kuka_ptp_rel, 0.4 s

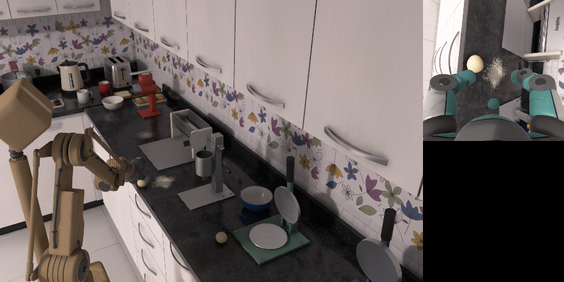R joints -53 28 139 -15 40 71, 453 504 99, 59 51 -63, 81 -35 48, 66, tips 0 -43 120, 37 22 119, -38 22 120. Torso joints 94. Camera -10 -1034 1098, 42 78 -47, 88 -48 -1

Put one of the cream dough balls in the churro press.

PTP_REL {A1 0.94, A2 2.20, A3 4.22, A4 11.26, A5 -2.95, A6 -8.30}
